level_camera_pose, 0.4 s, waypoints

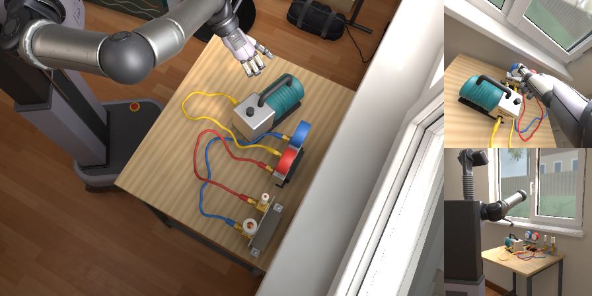R 55 856 554, 20 98 10, 53 -2 -85, 0, tips 54 80 67, 19 67 88, 4 70 93, -11 66 89. Base. Camera 1101, -2 94 34, 100 2 0
R514714389520598510553498415000t500500500i500500500m500500500r500500500 B500500500

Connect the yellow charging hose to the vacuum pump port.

R495713396537591518543500410000i500501499
